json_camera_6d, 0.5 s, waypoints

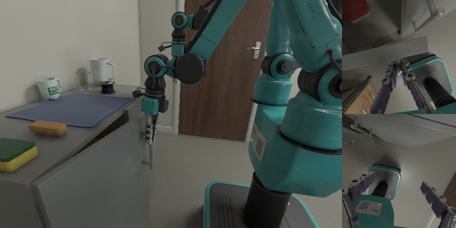R 30 -163 848, -3 93 37, 19 -36 91, 116. L -75 85 632, -13 90 41, 39 -34 86, 11. Camera 1044, 3 -93 -37
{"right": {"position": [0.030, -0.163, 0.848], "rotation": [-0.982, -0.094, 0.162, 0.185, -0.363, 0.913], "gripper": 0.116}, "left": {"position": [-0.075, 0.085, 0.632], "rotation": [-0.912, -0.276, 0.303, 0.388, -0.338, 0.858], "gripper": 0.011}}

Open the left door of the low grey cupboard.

{"right": {"position": [0.030, -0.163, 0.848], "rotation": [-0.982, -0.096, 0.161, 0.185, -0.364, 0.913], "gripper": 0.116}, "left": {"position": [0.029, 0.118, 0.552], "rotation": [-0.708, -0.376, 0.597, 0.698, -0.249, 0.671], "gripper": 0.000}}
